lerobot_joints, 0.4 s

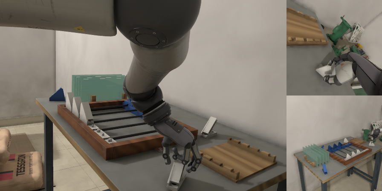R joints 97 74 55 113 -134 -83 137, 437 -364 847, 14 2 -99, 13 -99 0, 38, tips 13 14 105, 20 64 105, 5 65 105, -8 34 55. Torso joints 784. Base. Camera -49 -555 1113, 83 51 -22, 54 -84 7
{"j1.pos": 97.4, "j2.pos": 73.5, "j3.pos": 55.3, "j4.pos": 113.1, "j5.pos": -134.2, "j6.pos": -82.6, "j7.pos": 136.6, "grip.pos": 47, "thumb_x.pos": 12.6, "thumb_y.pos": 13.8, "thumb_z.pos": 104.7, "index_x.pos": 19.5, "index_y.pos": 64.4, "index_z.pos": 105.1, "middle_x.pos": 5.3, "middle_y.pos": 64.5, "middle_z.pos": 104.8, "ring_x.pos": -8.2, "ring_y.pos": 33.8, "ring_z.pos": 55.3, "t1.pos": 783.7, "forward.pos": 0.0, "left.pos": 0.0, "turn_left.pos": 0.0}

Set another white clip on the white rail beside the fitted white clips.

{"j1.pos": 97.3, "j2.pos": 73.5, "j3.pos": 55.3, "j4.pos": 113.1, "j5.pos": -134.3, "j6.pos": -82.5, "j7.pos": 136.7, "grip.pos": 21, "thumb_x.pos": 12.6, "thumb_y.pos": 24.3, "thumb_z.pos": 103.7, "index_x.pos": 19.5, "index_y.pos": 54.9, "index_z.pos": 105.1, "middle_x.pos": 5.3, "middle_y.pos": 55.0, "middle_z.pos": 104.8, "ring_x.pos": -8.2, "ring_y.pos": 33.8, "ring_z.pos": 55.4, "t1.pos": 783.7, "forward.pos": 0.0, "left.pos": 0.1, "turn_left.pos": 0.0}
